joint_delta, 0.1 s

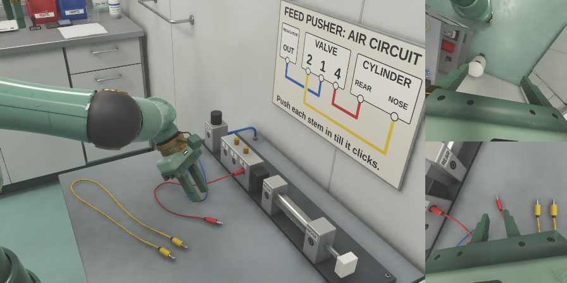R joints 88 48 -112 97 -154 94 98, 503 -362 77, 23 -45 -87, -90 -43 -2, 30. L joints 111 75 -79 119 164 -144 104, 351 358 365, 0 0 -100, 0 100 0, 110. Torso joints 397. Base. Camera 62 -979 680, 53 67 -52, 79 -62 0

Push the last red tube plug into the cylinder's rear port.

R498501497505497504503500 B500500500
